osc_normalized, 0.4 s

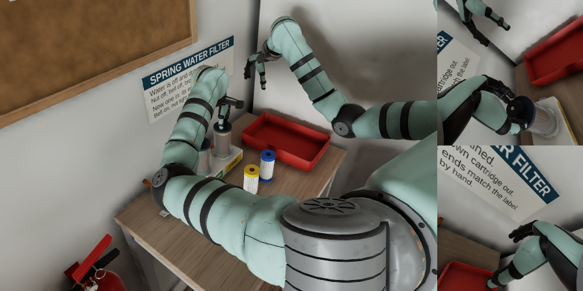R 639 -143 235, 0 0 -100, 100 -4 0, 76, tips 13 -5 105, 18 83 106, 3 84 105. L 586 18 170, 0 0 -100, -69 72 0, 43, tips 13 -11 104, 18 -67 105, 3 -67 105. Base. Camera -13 420 670, 65 -42 -64, -55 -84 -1

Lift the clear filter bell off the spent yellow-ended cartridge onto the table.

[0.000, 0.000, 0.000, 0.000, 0.000, 0.000, -0.89, 0.000, 0.000, 0.000, 0.000, 0.000, 0.000, 0.000, 0.000, 0.000, 0.004, 0.000, 0.006, 0.000, 0.003, 0.085, 0.41, 0.000, -0.066, -0.005, 0.000, 0.051, -0.005, 0.000, 0.039, -0.005, 0.000, 0.000, 0.000]
